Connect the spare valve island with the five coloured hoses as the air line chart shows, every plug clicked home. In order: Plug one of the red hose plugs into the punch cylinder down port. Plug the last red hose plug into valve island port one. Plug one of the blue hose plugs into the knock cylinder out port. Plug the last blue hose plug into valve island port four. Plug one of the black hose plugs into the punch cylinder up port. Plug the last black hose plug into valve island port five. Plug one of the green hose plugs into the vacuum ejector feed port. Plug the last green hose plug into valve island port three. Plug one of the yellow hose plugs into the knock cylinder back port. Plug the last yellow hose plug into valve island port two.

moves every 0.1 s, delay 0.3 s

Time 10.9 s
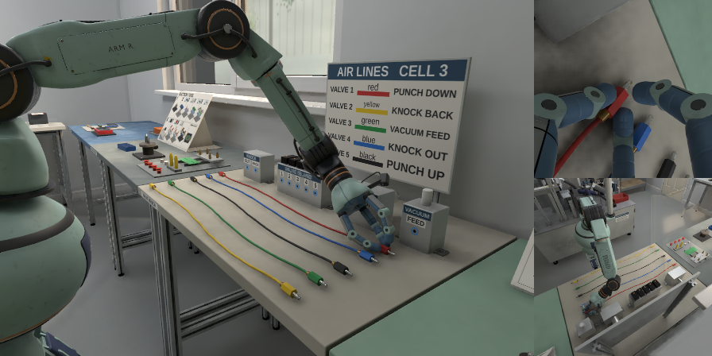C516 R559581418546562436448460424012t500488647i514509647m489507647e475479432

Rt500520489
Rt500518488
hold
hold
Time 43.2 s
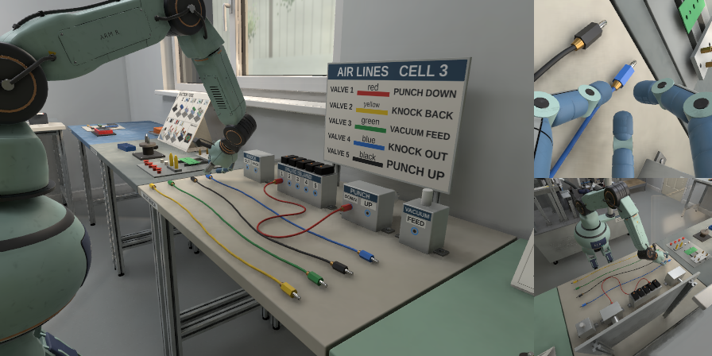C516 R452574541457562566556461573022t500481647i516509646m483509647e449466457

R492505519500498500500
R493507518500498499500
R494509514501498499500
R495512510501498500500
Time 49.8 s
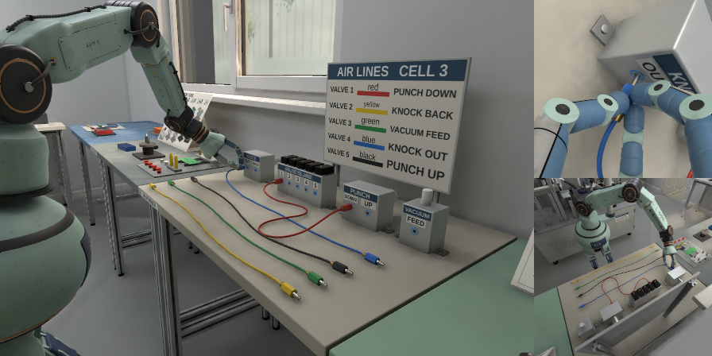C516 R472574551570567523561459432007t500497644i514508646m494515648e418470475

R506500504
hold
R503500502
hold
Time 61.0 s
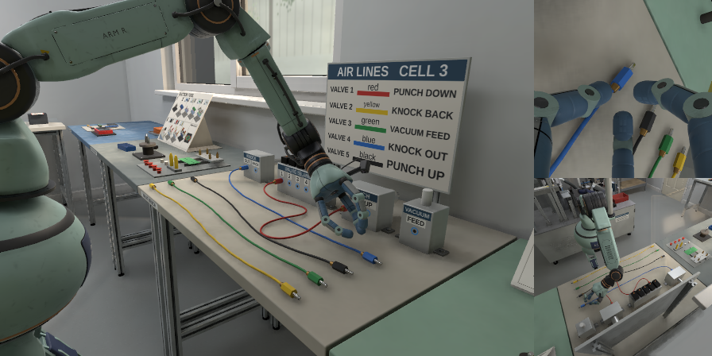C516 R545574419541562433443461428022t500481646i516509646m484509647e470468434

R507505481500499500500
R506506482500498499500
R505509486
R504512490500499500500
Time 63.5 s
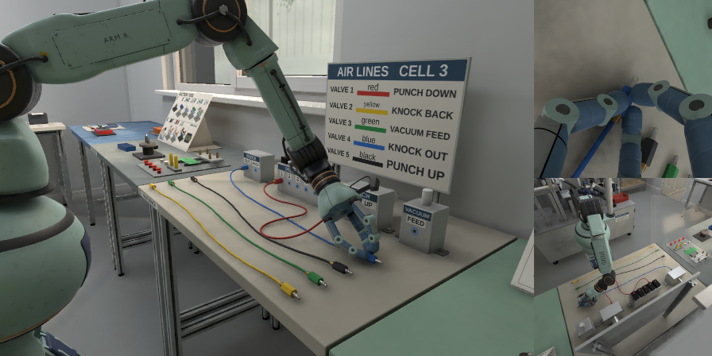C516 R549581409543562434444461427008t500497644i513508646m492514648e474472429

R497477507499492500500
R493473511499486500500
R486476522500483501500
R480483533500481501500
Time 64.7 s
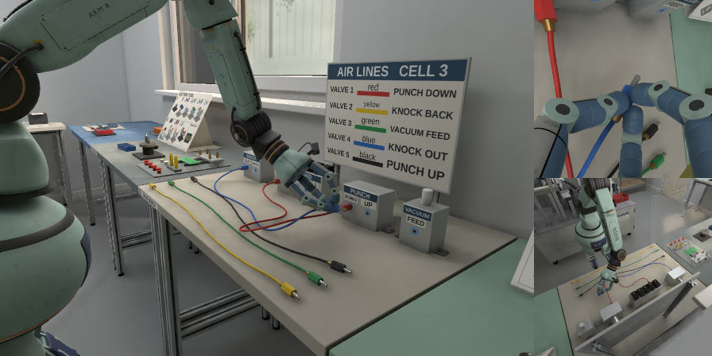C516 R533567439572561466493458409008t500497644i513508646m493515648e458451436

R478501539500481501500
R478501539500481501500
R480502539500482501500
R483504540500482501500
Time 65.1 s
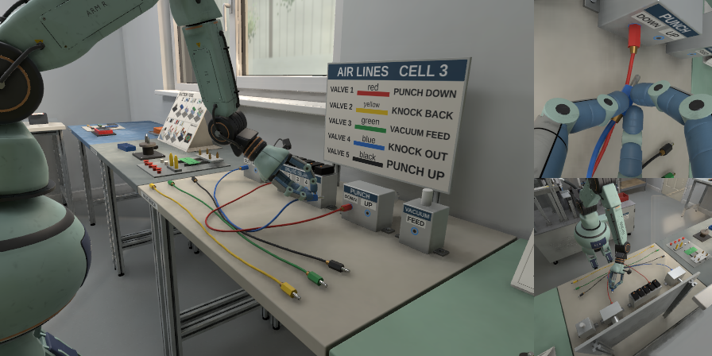C516 R523567457578561486518457411008t500497644i513508646m493515648e451448441

R488509536499481501500
R495513530499481501500
R501513523500481501500
R503510514500483501500
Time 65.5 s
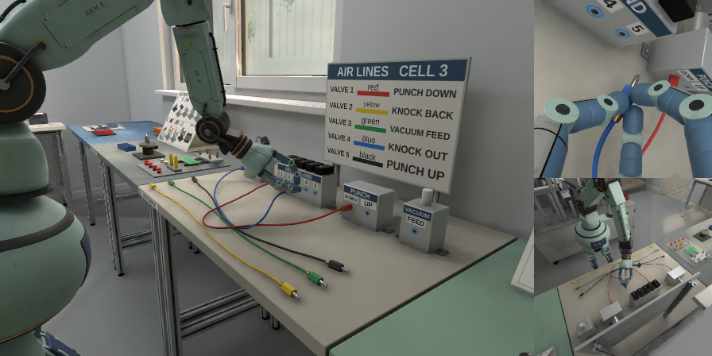C516 R514568475578562507542457420008t500497644i513508646m493515648e447447445

R503505506500490500500
R502502501501496500500
hold
R500500500
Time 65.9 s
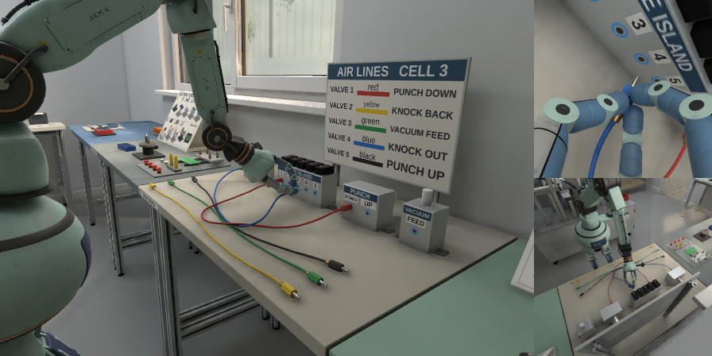C516 R514573484573563526561456434008t500497644i513508646m493515648e450451446

hold
R503500502499500501500
R506500504499500502500
R507500505499500502500
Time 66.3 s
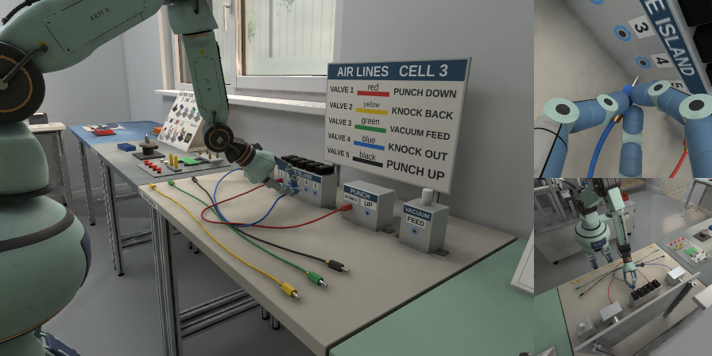C516 R514574484573563528562457435008t500497644i513508646m493515648e450451446

R506500504498500502500
R505500504
R505500503
R505500503
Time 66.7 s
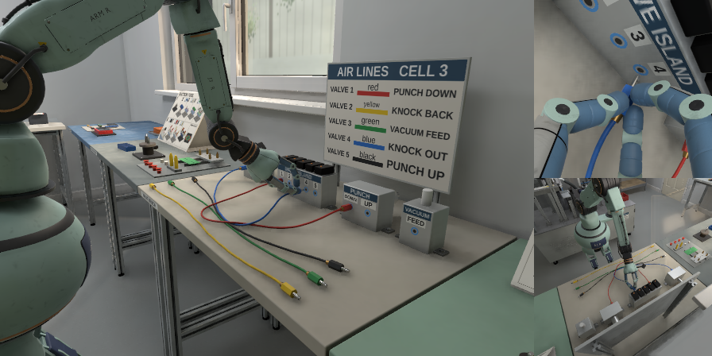C516 R516574486571565527563457436008t500497644i513508646m493515648e451451445

R504500503
R504500503
R505499503
R506499504
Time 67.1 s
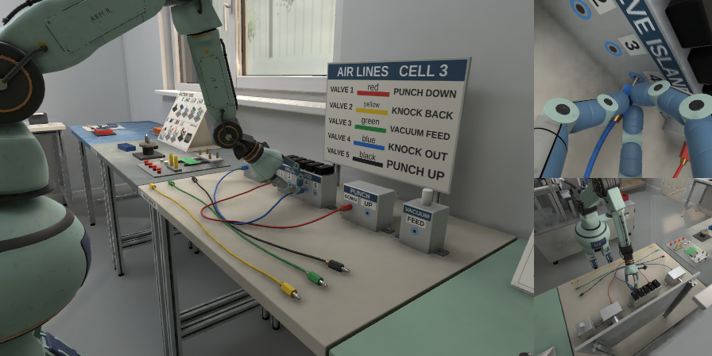C516 R518574487570566526564457436008t500497644i513508646m493515648e451452445

R506500504
R505501503
hold
hold
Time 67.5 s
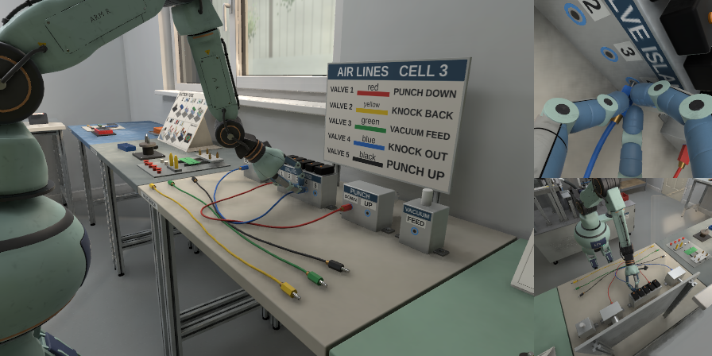C516 R520574488570566526564457436008t500497644i513508646m493515648e451452445

hold
Rt500487500m492505500
Rt500490498m492505499
Rt500489498
Rt500488501m493503500
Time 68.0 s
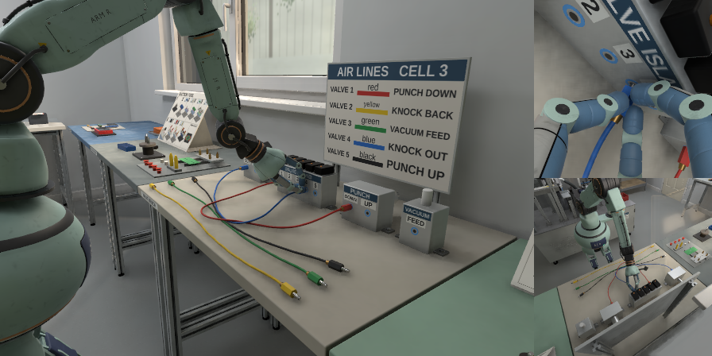C516 R520574488570566526564457436008t500497643i513508646m493515648e452453446

Rt500493504i500499501m497497501
Rt500497504m499495501
Rt500500503m500494500
Rm500495499
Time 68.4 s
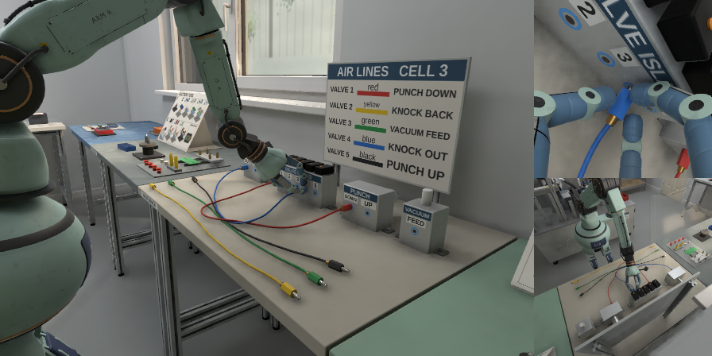C516 R521574489570566526564457436023t500482642i513508646m484519647e452453446

Rm499496499
Ri500500499m498494497
Rm498493497
Rm498492497
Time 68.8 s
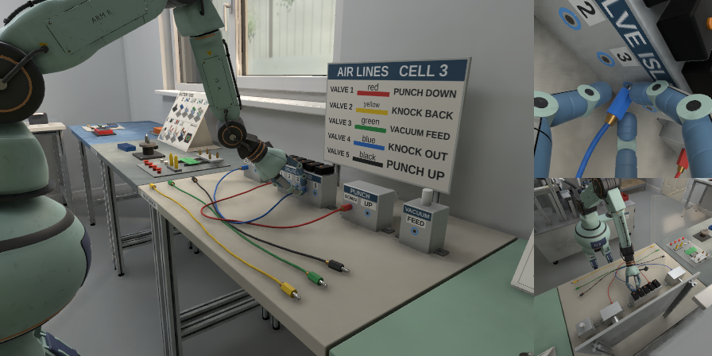C516 R521574489571566526564457436021t500481646i513507647m483514648e452453446

Rm499492498
R498500499501499500500m500493499
R496501494504494500500m501495501
R493503490507490500500m503497502
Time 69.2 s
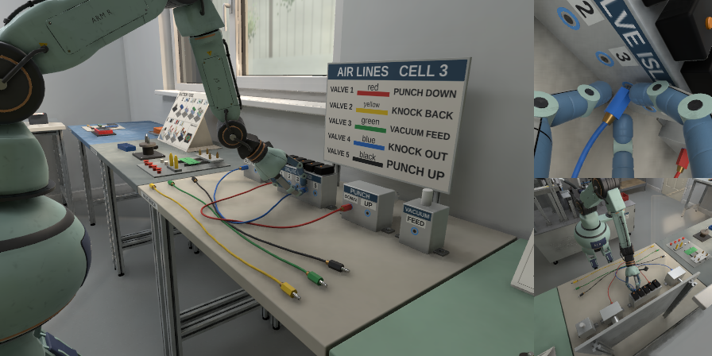C516 R521574489571566526564457436021t500481646i513507646m481510646e452453445

R492504489508488500500m504499502
R493503491507489500500m503503502
R495502495504493501500m500504500
Rm498503499
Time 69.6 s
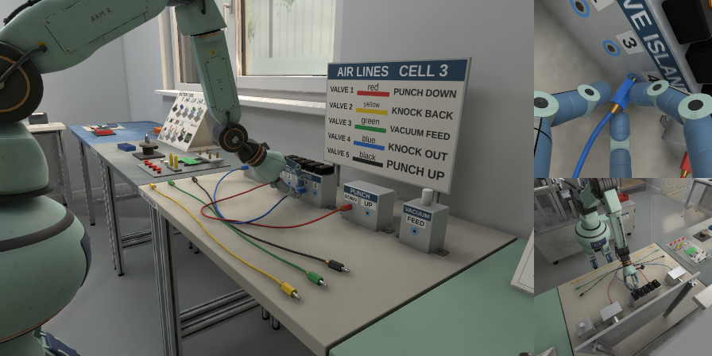C516 R519574486568563538570461440020t500481646i513507646m482507647e454452443

hold
hold
Rt500511500m510494499
Rm509494500
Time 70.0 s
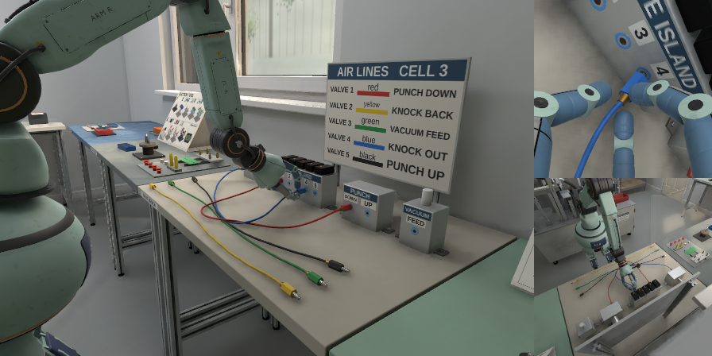C516 R517575485564562546575464444020t500481646i513507646m483510647e457453439

Rm509494499
Rt500504500m505497500
Rm507495499
Rt500504499m509493497
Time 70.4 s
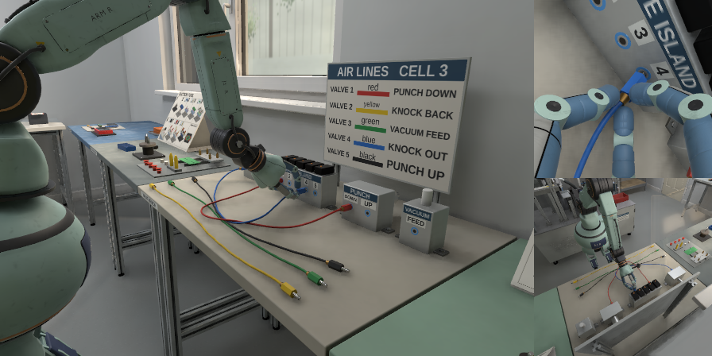C516 R517575485564562546575464444010t500490647i513507646m489507647e457453439

R501500500t500506498m512491495
Rt500508497m513491493
Rt500510496m514491491
Rt500512495
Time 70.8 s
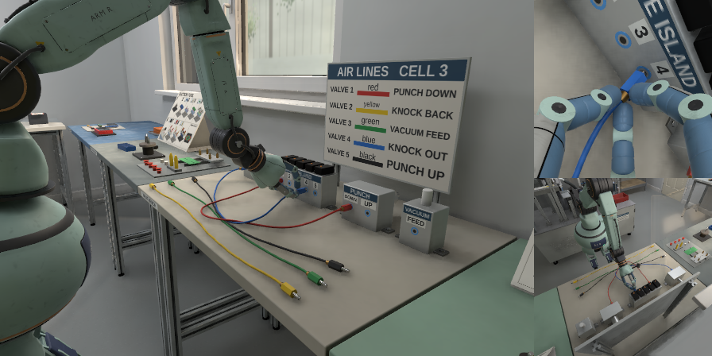C516 R517575484564562546575464444008t500490648i513507646m491505648e457452439

Rt500512493m512493491
hold
hold
R503499501
R505498500
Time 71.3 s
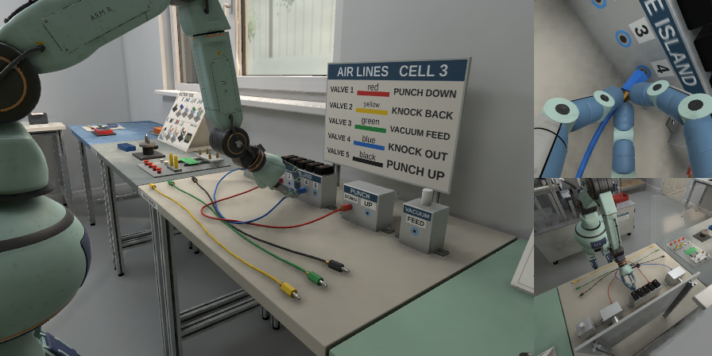C516 R517575484564562546575464444006t500492647i513507646m492506648e457452439

R506498502
R507499504
R508500505t500499500m502496499
R510500506t500499501m503494499
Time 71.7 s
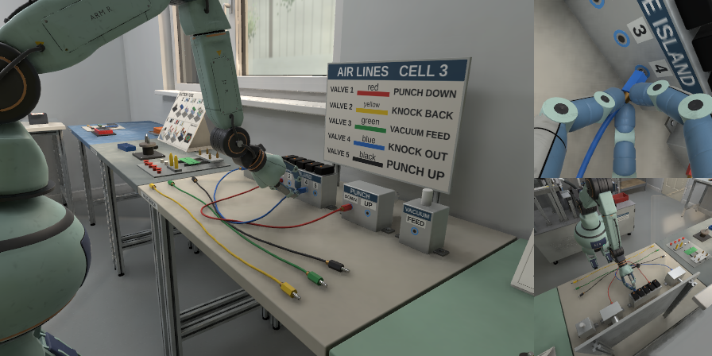C516 R518575484564562546575464444006t500493646i513507646m492506647e457452439

R511500508t500499501m505492498
R509501507t500503500m509491496
R510500507t500507498m512491494
R511501508t500511497m515492492
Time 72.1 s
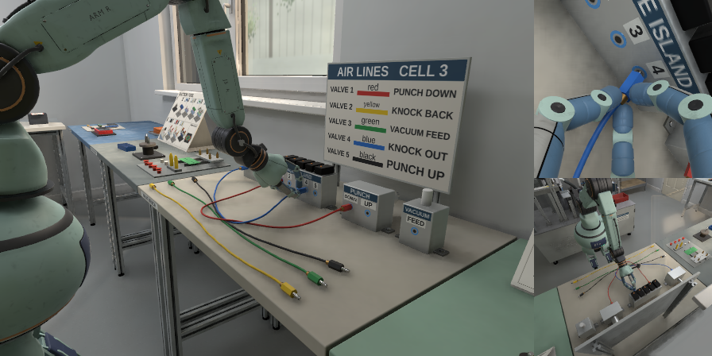C516 R519574485564562546575464444009t500489647i513507646m489505648e457452438

R511501508
hold
R512501508t500506496m506500497
Rt500509493m508499495
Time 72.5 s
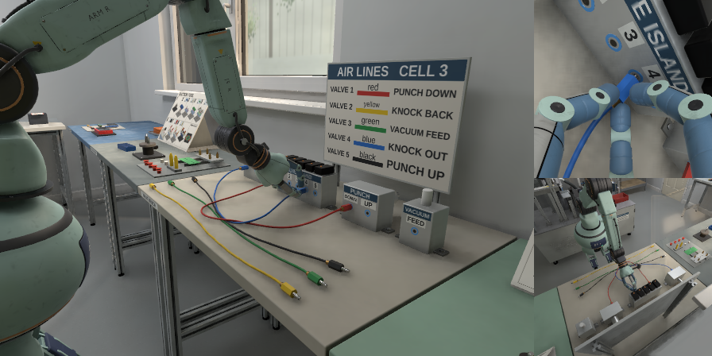C516 R519574485563563546575465445010t500488649i513507646m490504648e458453438

Rt500511491m511498493
Rt500513491m515497492
R509499506t500514493m518495491
Rt500514495m516494493
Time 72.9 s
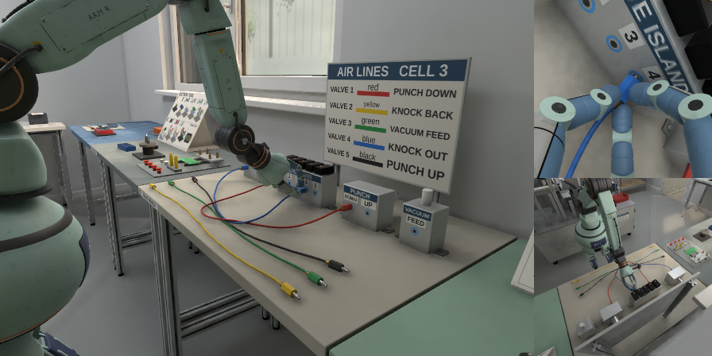C516 R520574485563563546576465445009t500489647i513507646m489505648e458452438

R507498505
R507498504
hold
R508499504
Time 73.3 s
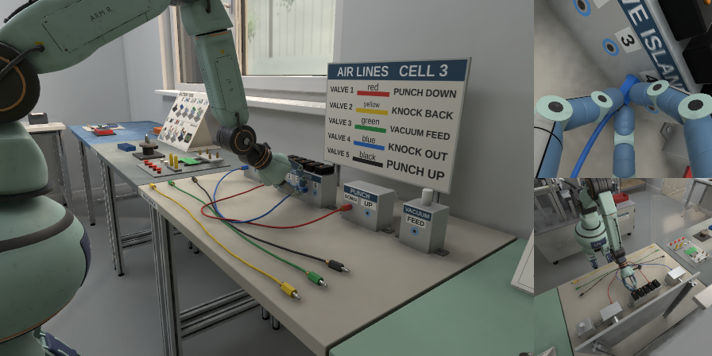C516 R520574486563563546575465445008t500492645i513507646m490507647e458453439

hold
R507499504
R505500502
R501501500
R498502497
R496502496t500497501m502493499
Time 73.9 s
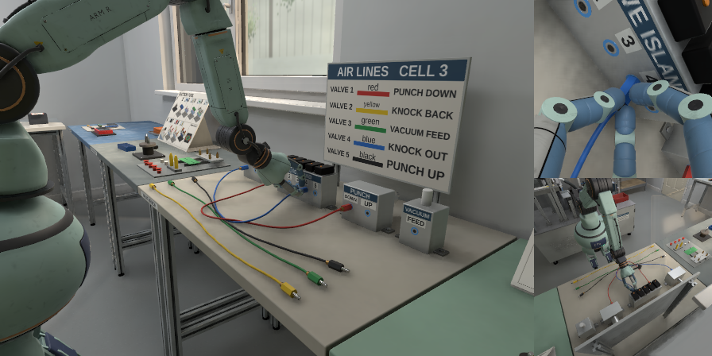C516 R520574486563563546575465445007t500493646i513507646m490508647e457452439

R497502496t500494502m502487498
Rt500491503m502482496
Rt500493503m501482496
Rt500498502m501484495
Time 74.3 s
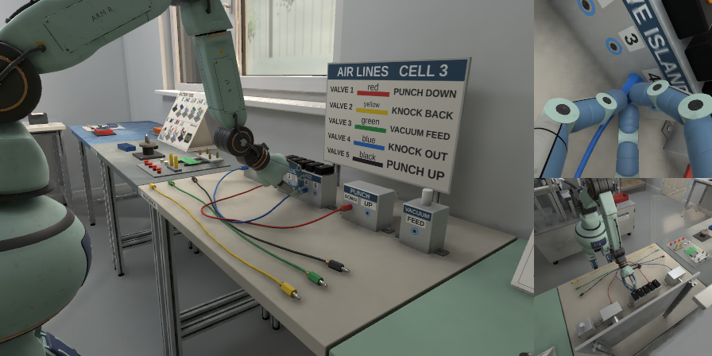C516 R519574486564562546575464444006t500495645i513507646m493510647e458453439

Rt500503500m501488495
Rt500495498i503502501m490510500
Rt500493496i503502500m489515499
R498502500m487514499
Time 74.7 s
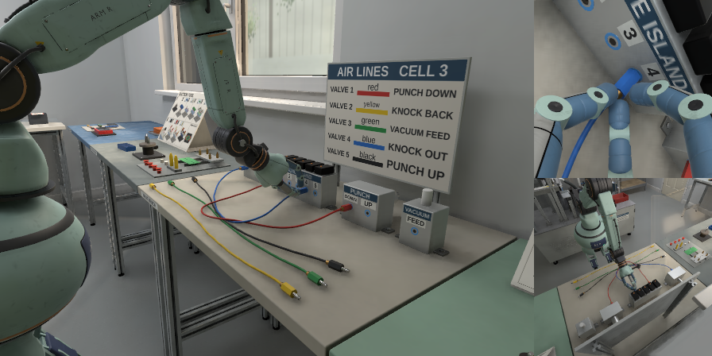C516 R519574484564561546575464444009t500486649i513507646m492499647e458452438

R497500498t500497499m492509500
R496498497t500500501m499501501
R496495497m503498501
R495490495500502500500
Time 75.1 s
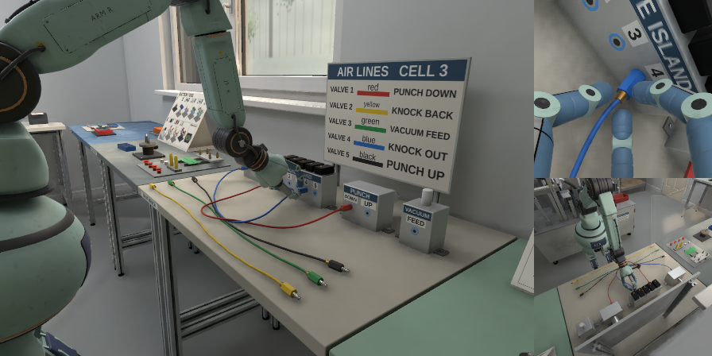C516 R519575485564562546575464444021t500481646i516509646m484509645e457453439

R493485489500506500500
R494482482500511500500
R497486473499515500500
R501491466499518500500
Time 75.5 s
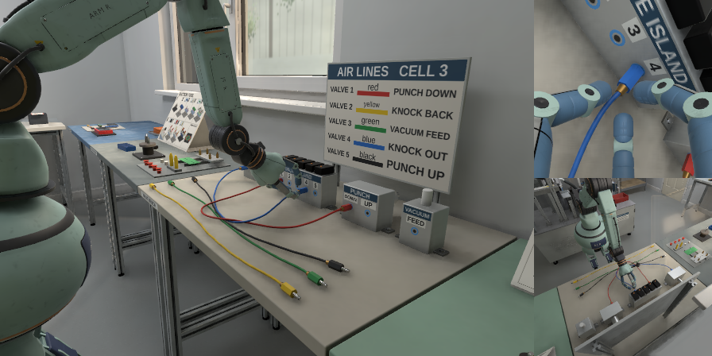C516 R517572483564562545574464443023t500481647i516509646m483510646e456450438

R504496463499520500500
R505499462499520500500
R506500462499520500500
R506500462499520500500
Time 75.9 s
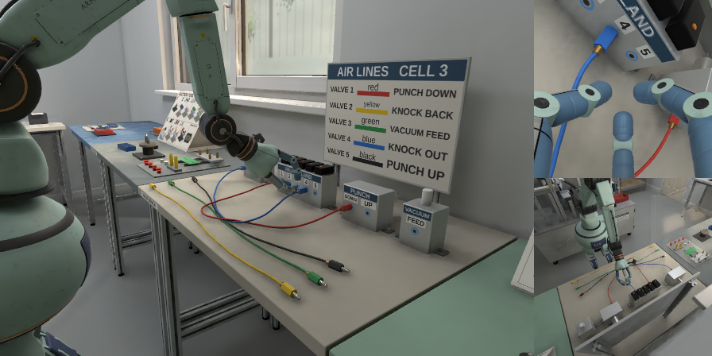C516 R516566472572562531561464430022t500481647i516509646m484510646e452443436

R506500463499520500500
R506500462499520500500
R507501462498520500500
R507501462498520500500
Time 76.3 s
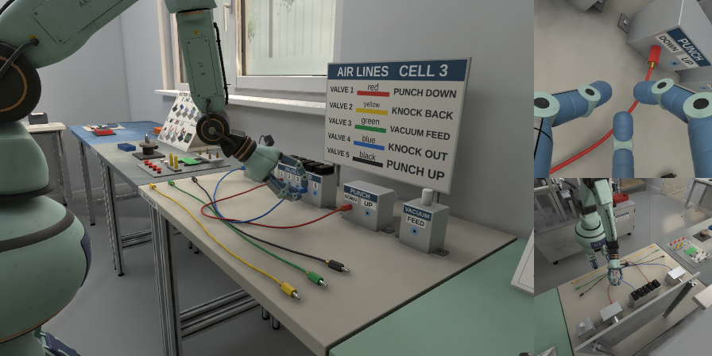C516 R518566454578562509539464415022t500481647i516509646m484510646e452442434

R507502462499520500500
R507503463499520500500
R506505463499520500500
R506508463499520500500
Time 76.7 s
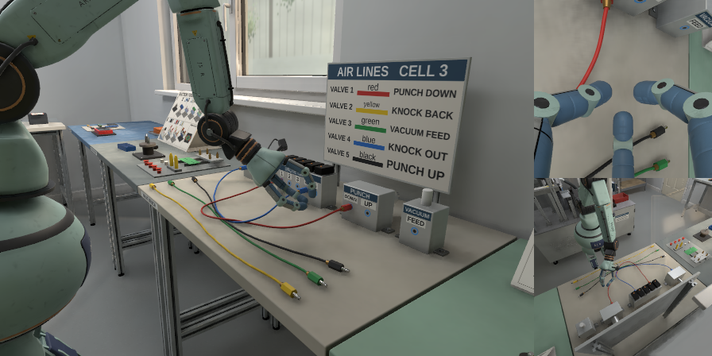C516 R521566437577562485513463408022t500481647i516509646m484510646e453442432

R505513466499520500500
R504515470498520500500
R503514477498519500500
R502511485499517500500
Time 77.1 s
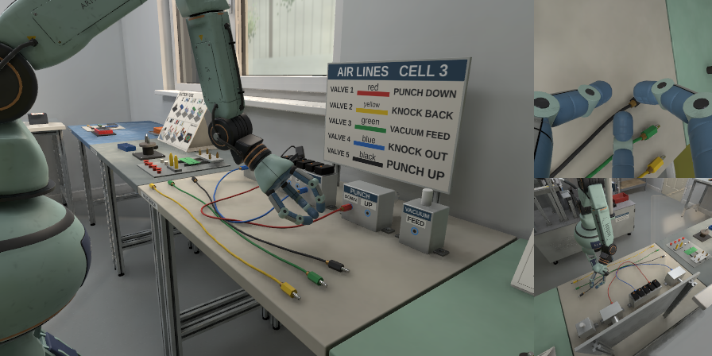C516 R524568420569562463485462409022t500481647i516509646m484510646e458445430

R501505493500510499500
hold
hold
hold
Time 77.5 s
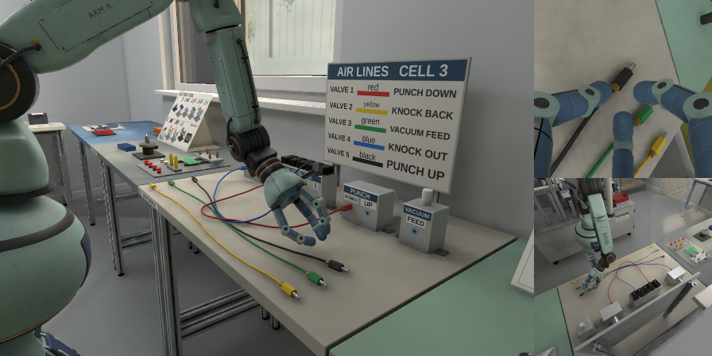C516 R525574409555562444460460417022t500481647i516509646m484510646e463453430

R505502494500498500500
R510504487500497501500
R511506484500496501500
R510506485500496500500
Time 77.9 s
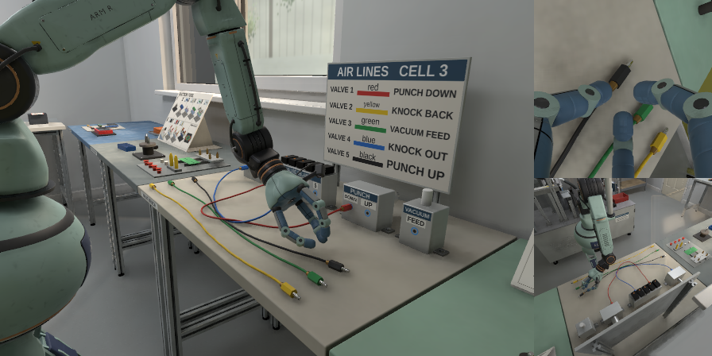C516 R525574409554561443458461418022t500481647i516509646m484510646e464454430

R508509488500496500500
R507512492500496500500
R504511495
R502508498
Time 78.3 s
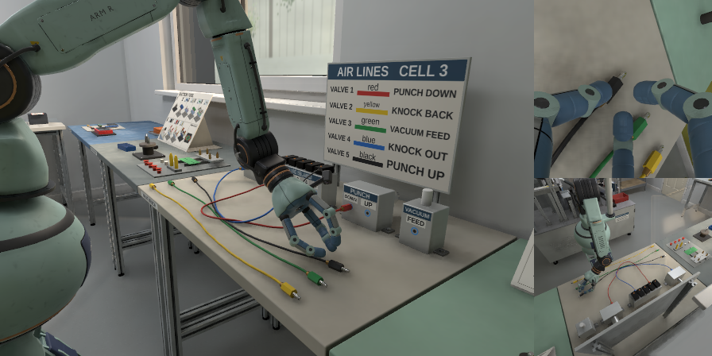C516 R529576403557562446462461416022t500481647i516509646m484510646e467455426

R501504500
hold
hold
hold
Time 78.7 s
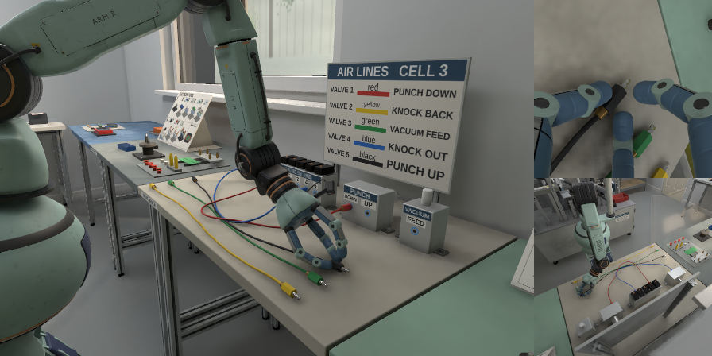C516 R531581400559562447465460415022t500481647i516509646m484510646e470459425

Rt500515498i497498500m510494499
hold
Rm510494498
Rt500512496m511492496
Rt500514495m512489495
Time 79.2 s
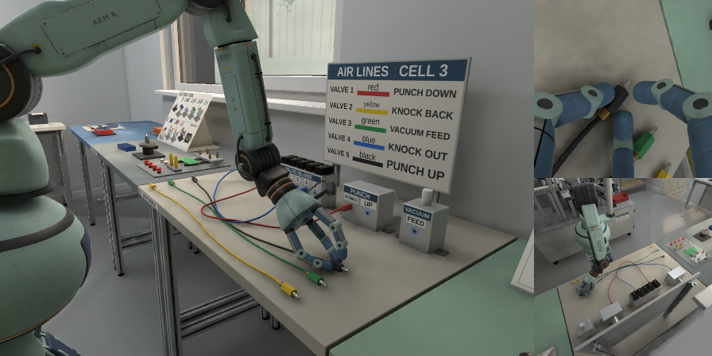C516 R531581400559562448465460415015t500487646i515509646m487508646e470459425

Rt500516492
Rt500517490
Rt500517488
Rt500516487
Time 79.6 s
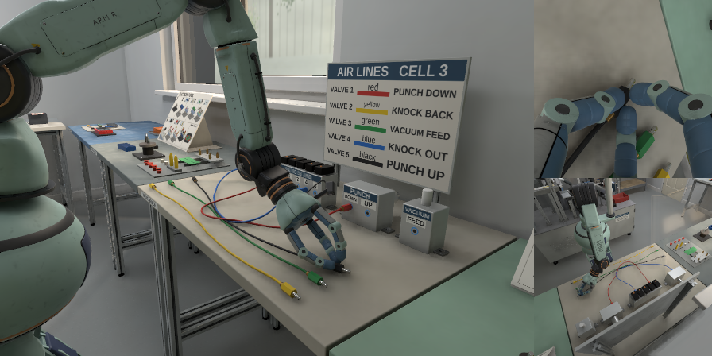C516 R531581400559562448465460415008t500494647i513507646m490510649e470459425

hold
hold
hold
hold
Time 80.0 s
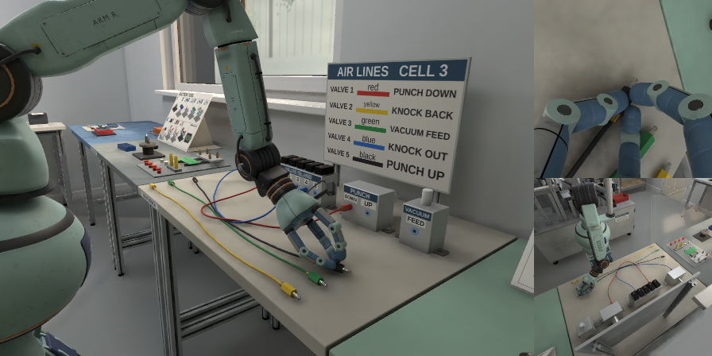C516 R531581400559562448465460415008t500496644i513507646m492514649e470459425

R501493501
R501486503500499500500
R502480507499492500500
R503478510499485500500
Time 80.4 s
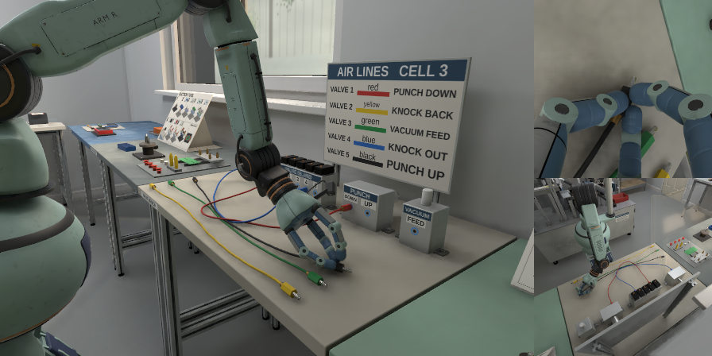C516 R531581400559562447465460415008t500496644i513507646m492514649e470459425

R504482515499482499500
R505488520499481499500
R506493524499481499500
R506497525499481500500
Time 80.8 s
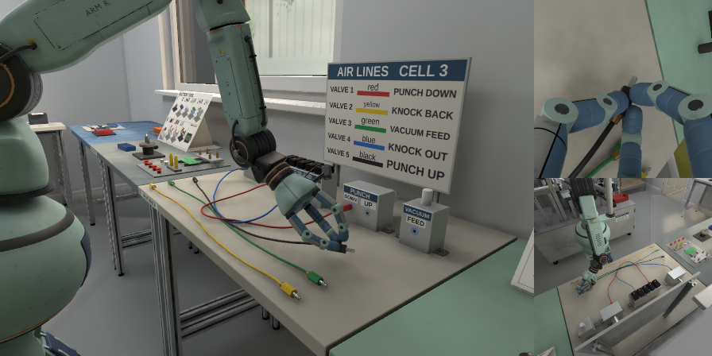C516 R533572404566561456478460411007t500496644i513507646m492515649e466452423

R507499525499481500500
R507500525499481499500
R507501525499481499500
R508501525500480500500
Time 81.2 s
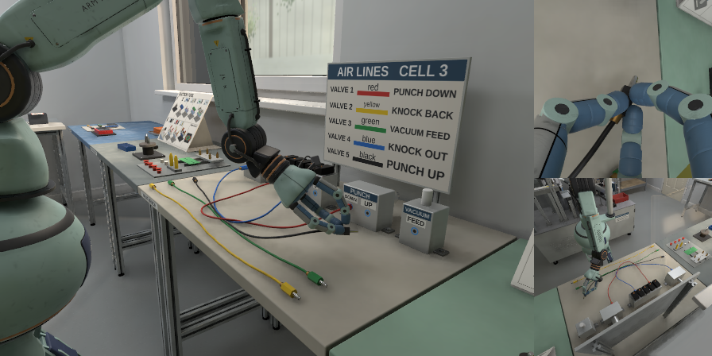C516 R536570415576560476504458409007t500497644i513507646m492515649e464448423

R509502524500481500500
R510504523499481499500
R512506522499480499500
R514507520500481500500
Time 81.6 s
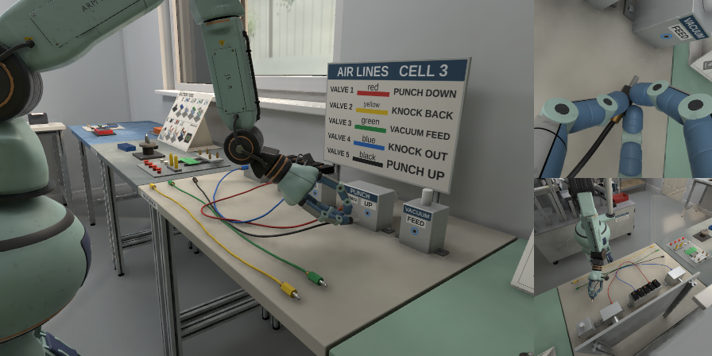C516 R539570427581559497529456415007t500497643i513507646m493515649e465449422

R513507516500481500500
R510506512499482499500
R506503506500489499500
hold
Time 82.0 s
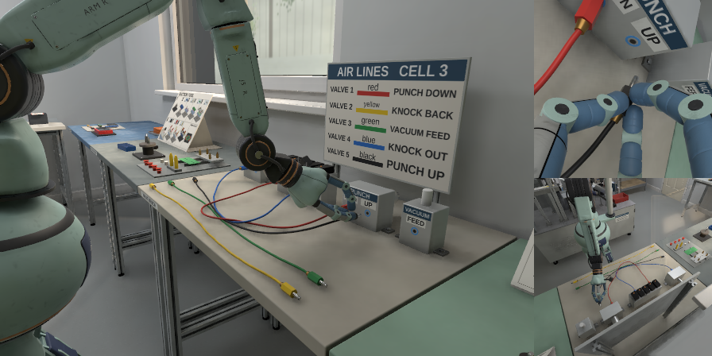C516 R544573437579558519551455427007t500497643i513507646m493515649e468452419

R501500500500499500500
R500500500500499500500
hold
hold
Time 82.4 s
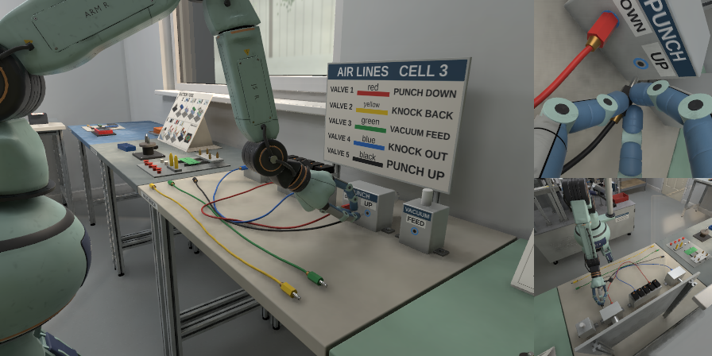C516 R546574440576558529560454435007t500497643i513507646m493515649e471455416

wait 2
R503499502499500501500
R507499503498499502500
R507500504498498503500
R507500504498499503500
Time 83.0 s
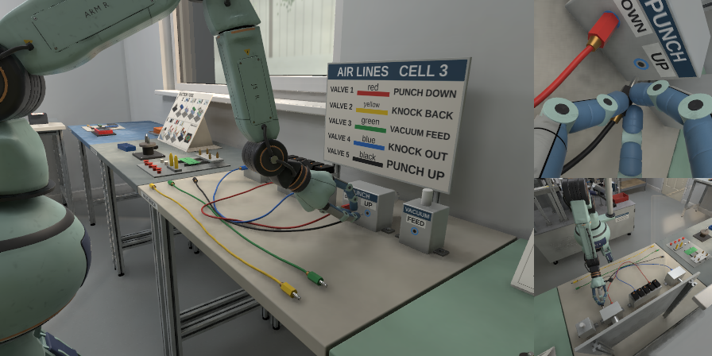C516 R546574440576558530560454435007t500497643i513507646m493515649e471455416

R506500504
R505500504
R504500503
R504499503
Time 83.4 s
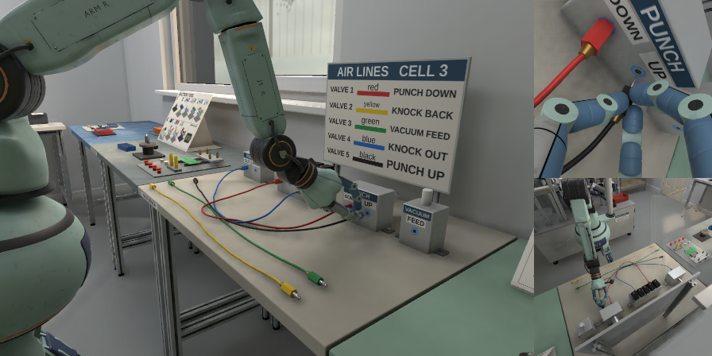C516 R549574441573561529563454437007t500497643i513507646m493515649e471454416

R504500503
R505500503
R506500503
R507499504
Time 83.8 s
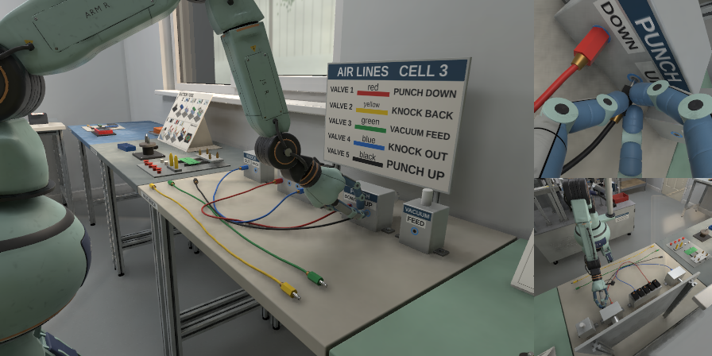C516 R551574443573562529563454438007t500497643i513507646m493515649e471455417

R505500503
hold
hold
Rt500490501m496502500
